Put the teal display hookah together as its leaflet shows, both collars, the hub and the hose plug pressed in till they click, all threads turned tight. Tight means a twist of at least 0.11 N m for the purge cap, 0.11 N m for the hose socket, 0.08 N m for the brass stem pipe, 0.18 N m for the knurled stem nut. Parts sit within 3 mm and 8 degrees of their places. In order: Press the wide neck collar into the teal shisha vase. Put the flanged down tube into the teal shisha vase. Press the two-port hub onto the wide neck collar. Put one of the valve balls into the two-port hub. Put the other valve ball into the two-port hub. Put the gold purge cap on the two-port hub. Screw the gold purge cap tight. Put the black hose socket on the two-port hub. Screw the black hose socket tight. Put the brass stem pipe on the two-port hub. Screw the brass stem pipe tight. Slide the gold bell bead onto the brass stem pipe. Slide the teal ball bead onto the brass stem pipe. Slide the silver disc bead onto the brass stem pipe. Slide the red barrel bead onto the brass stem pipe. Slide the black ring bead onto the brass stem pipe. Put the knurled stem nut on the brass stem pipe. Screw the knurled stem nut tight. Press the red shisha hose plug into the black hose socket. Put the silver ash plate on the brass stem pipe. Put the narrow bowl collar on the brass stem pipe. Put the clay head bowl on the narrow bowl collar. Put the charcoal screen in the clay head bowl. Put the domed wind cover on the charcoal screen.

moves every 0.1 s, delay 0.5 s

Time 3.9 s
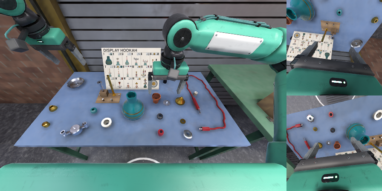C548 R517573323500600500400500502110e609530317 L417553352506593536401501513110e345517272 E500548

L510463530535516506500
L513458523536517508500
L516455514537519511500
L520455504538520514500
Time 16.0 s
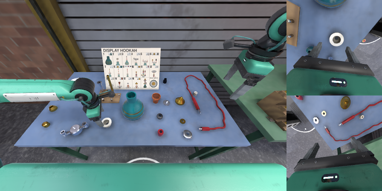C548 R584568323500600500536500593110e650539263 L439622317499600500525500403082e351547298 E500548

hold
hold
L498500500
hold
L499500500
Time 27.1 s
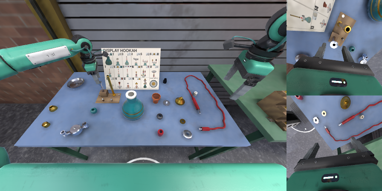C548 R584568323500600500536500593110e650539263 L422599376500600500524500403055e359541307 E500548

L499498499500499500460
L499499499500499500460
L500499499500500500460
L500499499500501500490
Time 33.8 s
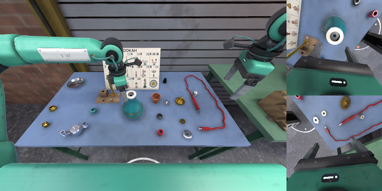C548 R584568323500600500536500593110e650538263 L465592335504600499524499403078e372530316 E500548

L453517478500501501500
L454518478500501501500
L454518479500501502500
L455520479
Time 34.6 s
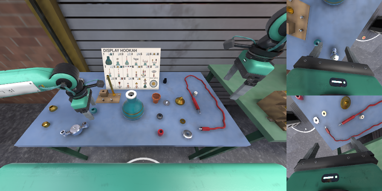C548 R584568323500600500536500593110e650539263 L425606318502600500520500402078e340545280 E500548

L478511489500500501500
L489505494
hold
hold
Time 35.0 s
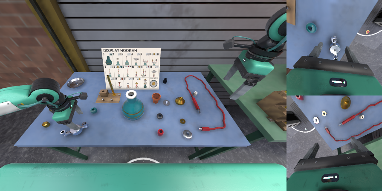C548 R584568323500600500536500593110e650539264 L407615310501600500519500402078e332554255 E500548

hold
hold
hold
L501499500
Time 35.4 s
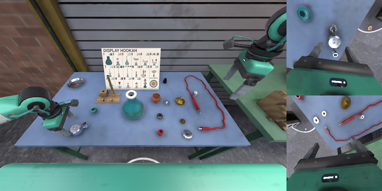C548 R584568323500600500536500593110e650539264 L401619307500600500519500402078e331556247 E500548

hold
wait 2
R500499499 L501512499
L501524499
L501528499
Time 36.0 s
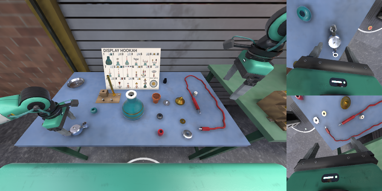C548 R584568323500600500536500593110e650539264 L401618307500600500519500402078e331556247 E500548

L501523500
L501513499
hold
hold
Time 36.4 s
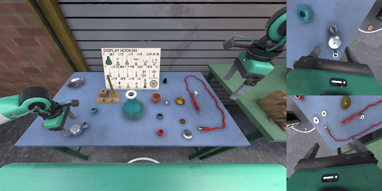C548 R584568323500600500536500593110e650539264 L401622307500600500519500402078e331556248 E500548

L500499499500500500460
L500500499500500500460
L500500499500500500460
L500499499500500500460
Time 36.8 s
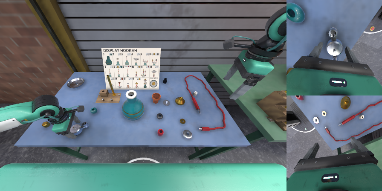C548 R584568323500600500536500593110e650538264 L402630307500600500519500402078e331557250 E500548

L500497500500500500490
L501487500500500500490
L505475502501501500490
Re500501501 L517469508501504500500e503490523
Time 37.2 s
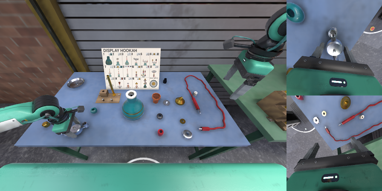C548 R584568323500600500536500593110e650539264 L402630307500600500519500402053e331557250 E500548

L530468516500507500500
L538469520500508500500
L539471520500508500500
L539470519500509500500
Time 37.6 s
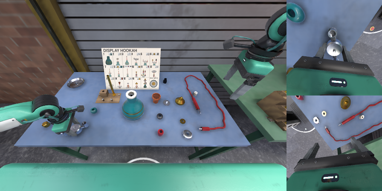C548 R584568323500600500536500593110e650538264 L402627307500600500519500402053e331556250 E500548

L539470518500509500500e523475551
L539470519500508500500e527474549
L539470520500509500500e528476545
L539472519500510499500e530479541
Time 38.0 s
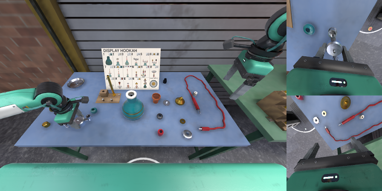C548 R584568323500600500536500593110e650539264 L415614314500600500510500400053e336549270 E500548

L540473518501510499500e532479538
L541474516501510500500e534481537
L542474515500510500500e537481535
L543478514500508499500e538483532
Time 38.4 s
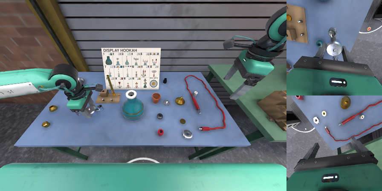C548 R584568323500600500536500593110e650539264 L431602322499600500497500400053e347539291 E500548

L543482511500506499500e538486529
L535489506500504500500e531491523
L524494502501503500500e522495515
L511497499501502499500e510498507
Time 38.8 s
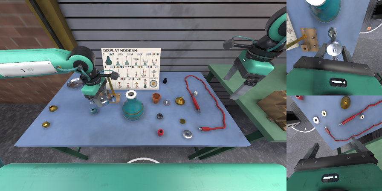C548 R584568323500600500536500593110e650539264 L449591330499600500482500402053e362530306 E500548

Le503500502
hold
hold
hold
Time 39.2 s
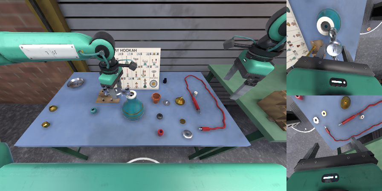C548 R584568323500600500536500593110e650539263 L465585334499600500474500403053e375525316 E500548

hold
hold
L498499499
hold
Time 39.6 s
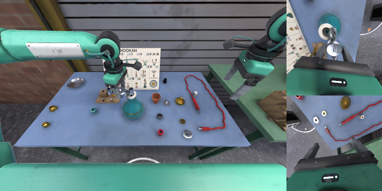C548 R584568323500600500536500593110e650539263 L467585334500600500473500404053e376525316 E500548

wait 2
L506499503
L514500507
L520501510
L522502510
